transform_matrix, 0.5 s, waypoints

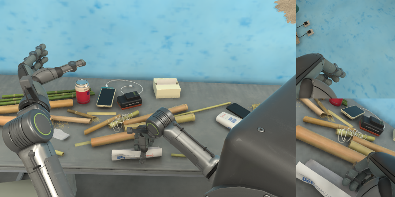R 618 -234 830, -3 17 -99, 82 -56 -12, 62, tips 17 16 148, 25 96 149, 5 95 149, -15 96 145, -33 99 130. L 703 3 1291, 24 -96 15, -97 -24 0, 114, tips 18 13 147, 25 -124 148, 5 -124 149, -15 -125 145, -33 -123 122. Camera 75 338 1641, 55 -61 -57, -71 -70 5
right matrix: 0.576 0.817 -0.028 0.618 0.809 -0.564 0.168 -0.234 0.122 -0.120 -0.985 0.830; gripper: 0.062; thumb: 0.017 0.016 0.148; index: 0.025 0.096 0.149; middle: 0.005 0.095 0.149; ring: -0.015 0.096 0.145; little: -0.033 0.099 0.130
left matrix: -0.036 -0.970 0.240 0.703 0.143 -0.243 -0.959 0.003 0.989 -0.001 0.148 1.291; gripper: 0.114; thumb: 0.018 0.013 0.147; index: 0.025 -0.124 0.148; middle: 0.005 -0.124 0.149; ring: -0.015 -0.125 0.145; little: -0.033 -0.123 0.122

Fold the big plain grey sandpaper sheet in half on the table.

right matrix: 0.584 0.810 -0.040 0.619 0.802 -0.569 0.181 -0.235 0.124 -0.138 -0.983 0.815; thumb: 0.018 0.015 0.148; middle: 0.005 0.096 0.149; ring: -0.015 0.097 0.145; little: -0.033 0.098 0.130
left matrix: -0.038 -0.970 0.240 0.702 0.144 -0.243 -0.959 0.003 0.989 -0.002 0.149 1.291
